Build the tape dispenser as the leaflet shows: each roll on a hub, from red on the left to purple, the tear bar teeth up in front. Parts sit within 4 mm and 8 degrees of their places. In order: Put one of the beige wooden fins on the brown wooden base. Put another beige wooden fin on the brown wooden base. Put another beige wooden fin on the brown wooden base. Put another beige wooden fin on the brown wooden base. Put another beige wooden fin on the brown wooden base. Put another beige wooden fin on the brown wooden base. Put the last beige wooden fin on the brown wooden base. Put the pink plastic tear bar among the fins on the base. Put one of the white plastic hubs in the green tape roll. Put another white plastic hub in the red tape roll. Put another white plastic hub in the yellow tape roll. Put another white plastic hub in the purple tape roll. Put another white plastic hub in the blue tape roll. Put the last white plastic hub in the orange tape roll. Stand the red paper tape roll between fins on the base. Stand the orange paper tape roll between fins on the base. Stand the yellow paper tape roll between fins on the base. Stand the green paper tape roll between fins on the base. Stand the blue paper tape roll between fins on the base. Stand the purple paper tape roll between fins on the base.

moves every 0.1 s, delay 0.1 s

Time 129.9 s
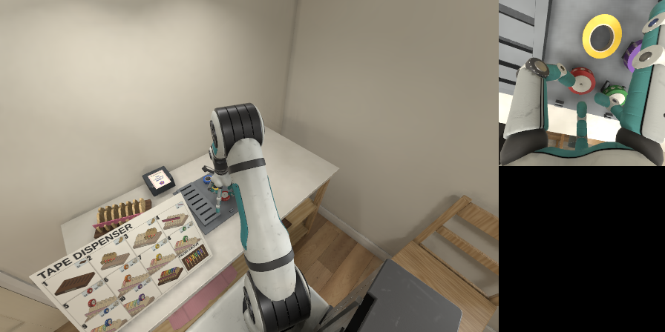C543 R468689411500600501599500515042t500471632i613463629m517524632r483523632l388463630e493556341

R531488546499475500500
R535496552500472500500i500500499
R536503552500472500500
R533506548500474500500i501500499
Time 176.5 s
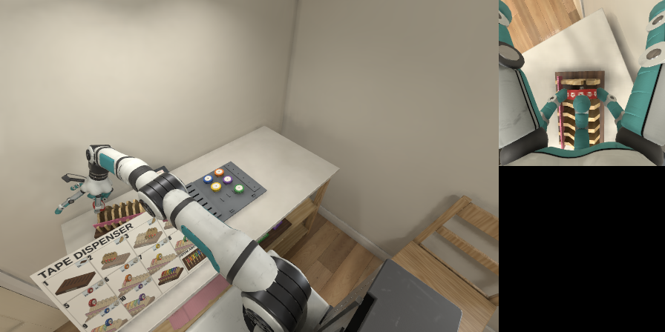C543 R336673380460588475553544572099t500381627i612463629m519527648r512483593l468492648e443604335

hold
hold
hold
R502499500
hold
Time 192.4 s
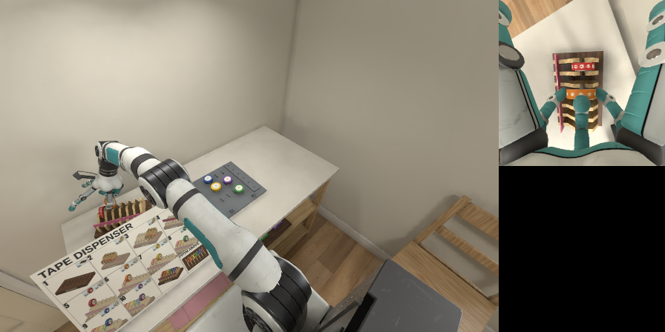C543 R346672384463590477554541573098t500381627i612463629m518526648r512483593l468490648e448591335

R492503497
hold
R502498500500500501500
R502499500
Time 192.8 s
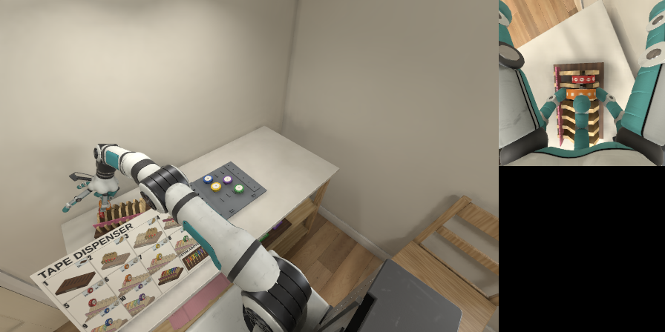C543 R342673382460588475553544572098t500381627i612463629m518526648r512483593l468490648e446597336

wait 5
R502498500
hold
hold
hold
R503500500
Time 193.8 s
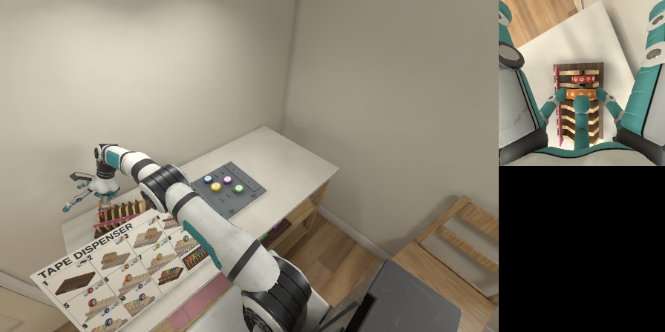C543 R342673383460588475553545572098t500381627i612463629m518526648r512483593l468490648e446597336

R504502500
R503503500
R502504500
R501503499
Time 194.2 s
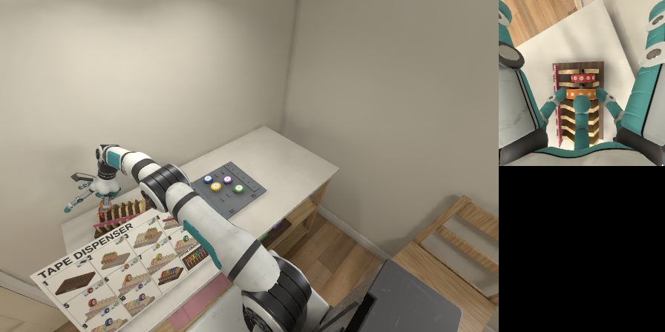C543 R342675383459588475553545572098t500381627i612463629m518526648r512483593l468490648e446596336

R500502499
R501502499499501504500
R504504500497501507500
R505505501497500509500
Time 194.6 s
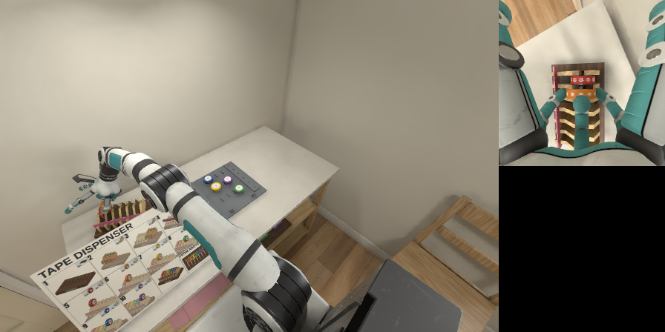C543 R342676382456586475552547571098t500381627i612463629m518526648r512483593l468490648e446596336

R505508501497499509500
R504508501497500507500
R503507501498501505500
R503506500
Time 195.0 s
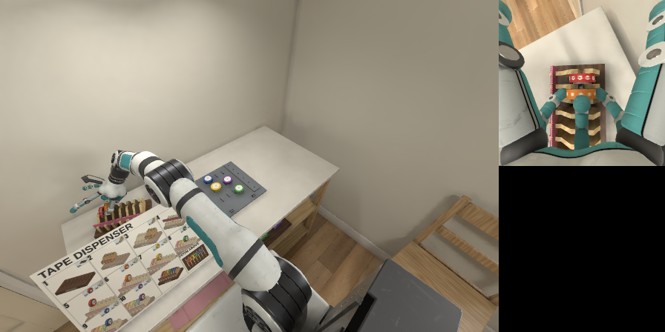C543 R343680383447580471546556569098t500381627i612463629m518526648r512483593l468490648e449594338

R503505500500500500500
R502505500
R502504500
R502502500
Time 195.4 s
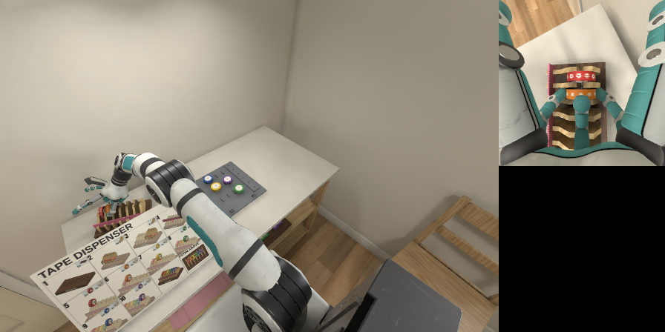C543 R344683383446579471546556569098t500381627i612463629m518526648r512483593l468490648e449595339

hold
hold
hold
Rm502503499l496499500
Rl496499499
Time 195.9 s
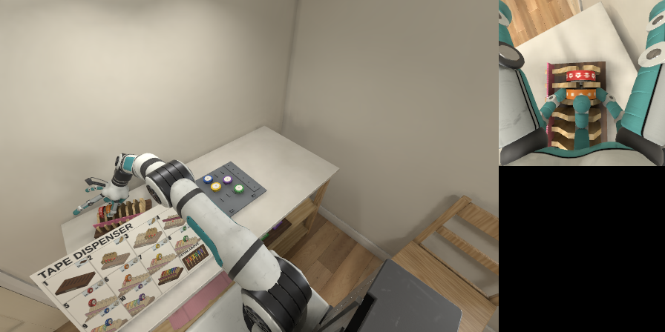C543 R344683383446579471546556569098t500381627i612463629m518526648r512483593l468490648e449595339

Rm502503499
Rm503504500l495498500
Rm504505501l497499501
Rm503504501
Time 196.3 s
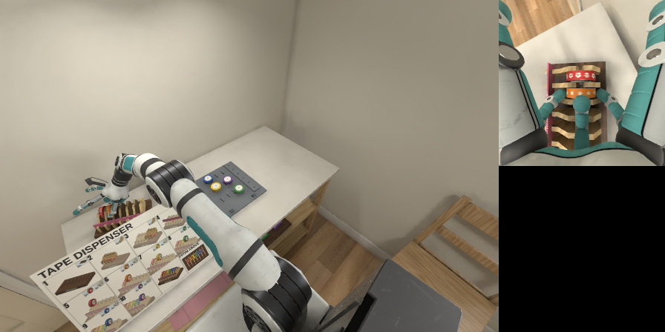C543 R344683383446579471546556569101t500381627i612463629m520529647r512483593l464489647e449595339

Rm501502501
hold
hold
R502485500
R506473501501500499500
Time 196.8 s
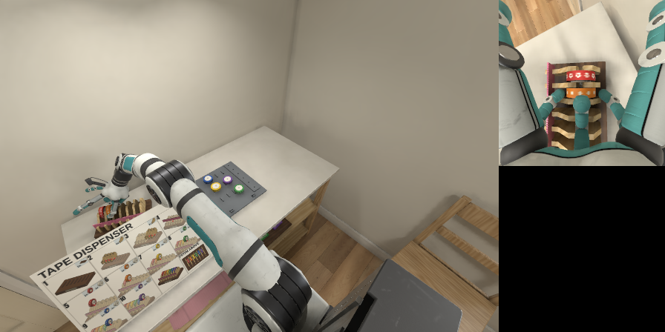C543 R344683383446579471546556569104t500381627i612463629m522533648r512483593l461488648e449595339

R524472505502499497500m501500499l500500499
R544481510503499495500
R555489514504499494500
R559498515504499493500
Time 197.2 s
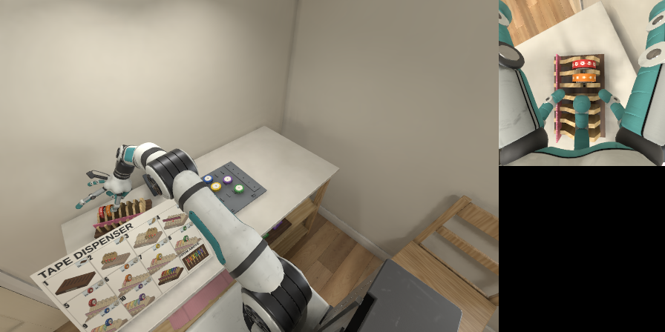C543 R353674386450582473548552571104t500381627i612463629m523533647r512483593l462488647e454583338

R560503515504499492500l500499500
R561503516504499492500
R560502516505499492500
R560503518505499492500m501500499
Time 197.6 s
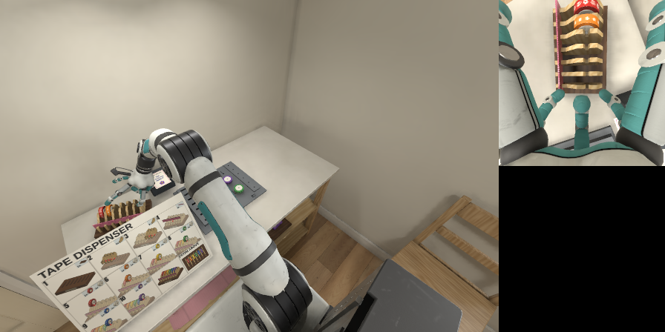C543 R379674392459588478552543574104t500381627i612463629m523533647r512483593l462487647e464571338

R559503519504499491500
R559503521504499491500
R558503523505499492500
R557503525505499492500
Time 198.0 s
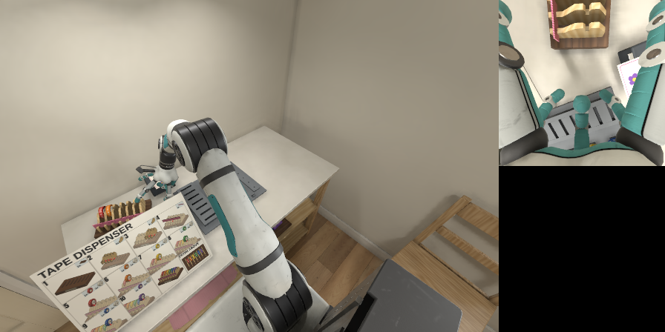C543 R404676400469594484555532577104t500381627i612463629m524533646r512483593l462487647e473564339

R556504526505500491500
R555503527505500491500
R555503528505499492500
R554505528505499492500
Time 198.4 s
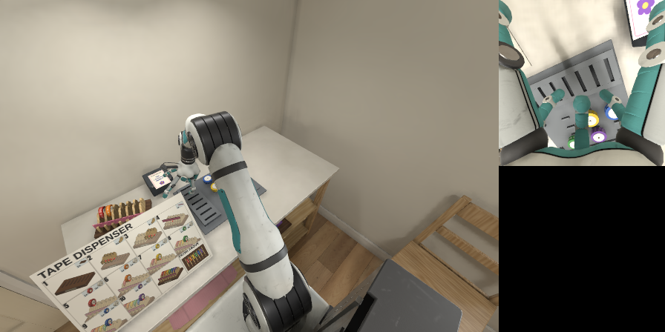C543 R428678412481598490557519580104t500381627i612463629m524533646r512483593l462487647e481562342

R550511526505499492500
R543517523505499493500
R528521515503500495500
R512521506
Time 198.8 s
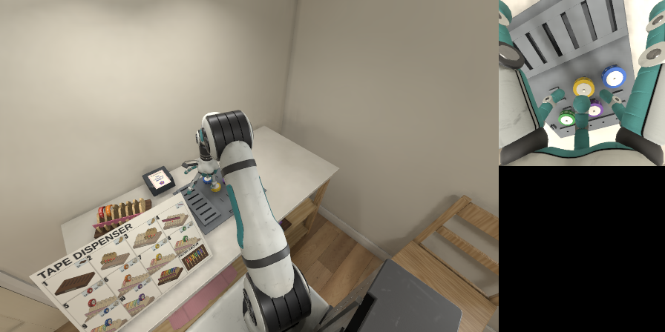C543 R450682423491600497558508581104t500381627i612463629m524533646r512483593l462487647e487563346

R503513501
R501504499
hold
R500499499
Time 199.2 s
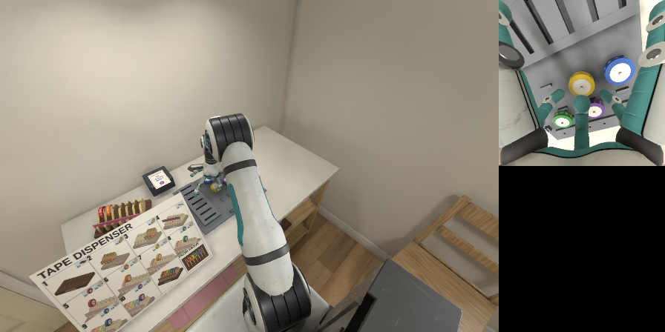C543 R453689425493600498558506581104t500381627i612463629m524533646r512483593l462487647e487567349

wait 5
R500499499
hold
hold
R500499499
hold
R500501499
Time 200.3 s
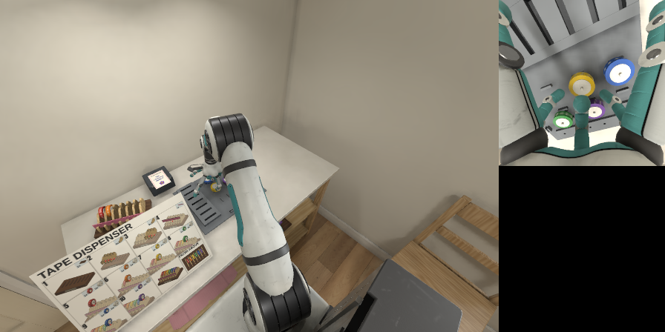C543 R452689425493600498558506581104t500381627i612463629m524533646r512483593l462487647e487567349

R501507499
R501514499
R500515500
R500512500
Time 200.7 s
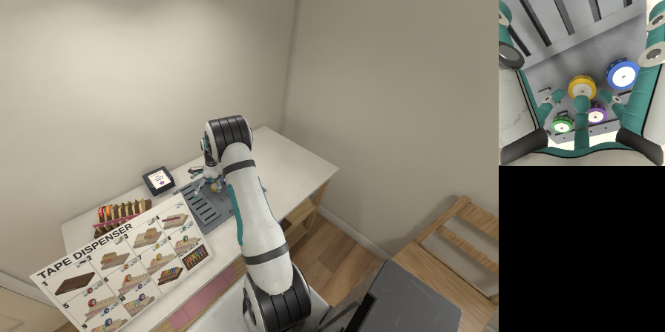C543 R453693424493600498558506581104t500381627i612463629m524533646r512483593l462487647e486568350

R501506499
R501501499
hold
hold
Rm498497501l504502501
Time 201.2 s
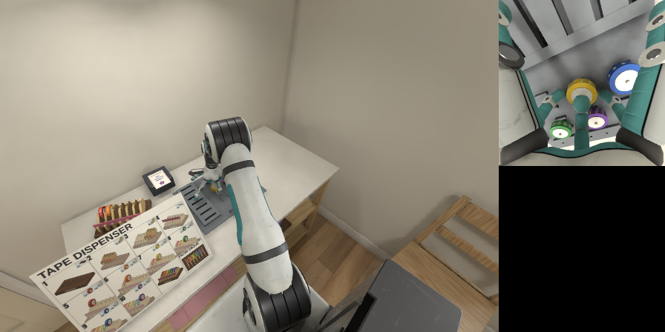C543 R452695425493600498558506581104t500381627i612463629m524533646r512483593l462487647e486570351

hold
Rm498497501l505502500
Rm497496500l506502499
Rm497496500l506502499
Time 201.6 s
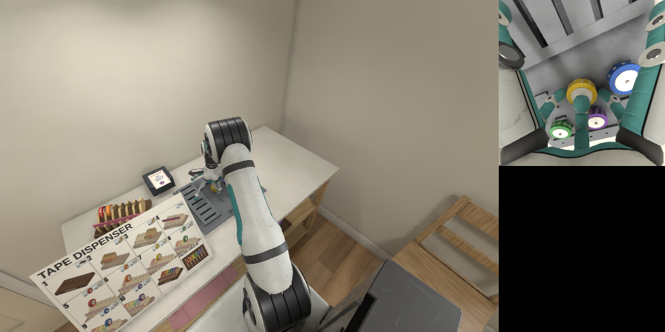C543 R452695425493600498558506581102t500381627i612463629m522530647r512483593l466489648e486570351

Rm497496500l506502499
Rm497496500l506502499
Rm496495499l506502499
Rm495495499l507503498
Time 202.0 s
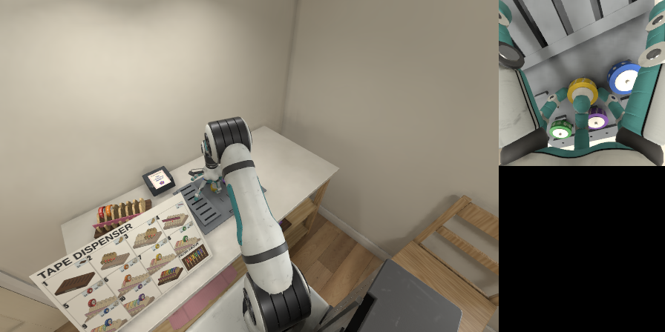C543 R452695425493600498558506581100t500381627i612463629m521528648r512483593l470490647e486570351

Rm494494498
Rm493494497l508505497
Rm492494497
R501498499m492495497l507506497
R501488499
R500475499
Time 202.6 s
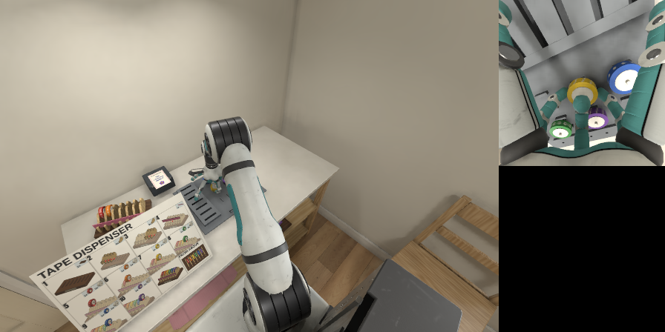C543 R453695424493600498558506581099t500381627i612463629m520527648r512483593l470490648e486570351

R498460499
R493452496
R475462489500500499500
R457479481
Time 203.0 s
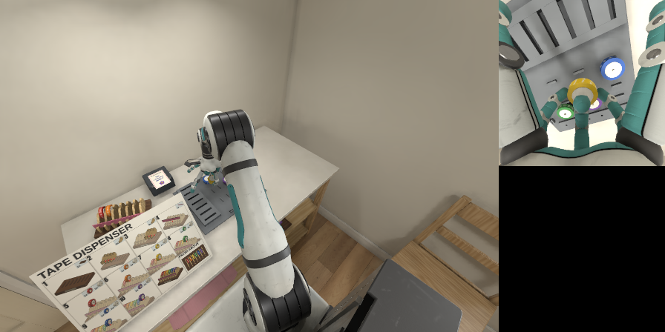C543 R450678424493600498558505581100t500381627i612463629m520528648r512483593l470491648e487562345

R447493477500499499500
R445497476501500499500
R445499476
R445499476500500500500
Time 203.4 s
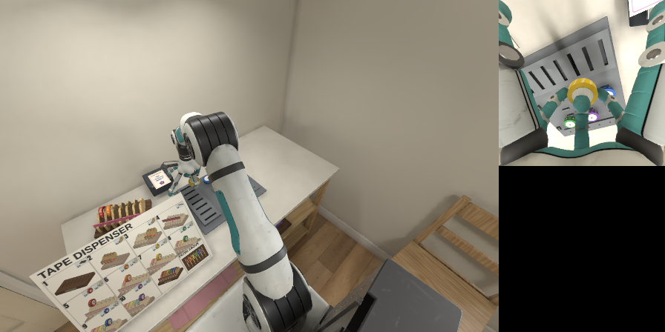C543 R427675414495600499558504581100t500381627i612463629m520528648r512483593l470491648e479561340

R445499476
R446499476500500499500
R446500476
R446500477
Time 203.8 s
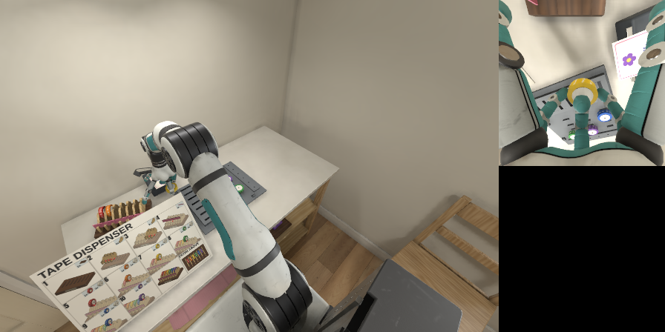C543 R403675404497600499558503581100t500381627i612463629m520528648r512483593l470491648e467566336

R448499478501500500500
R452499479
R465503484
R480507491
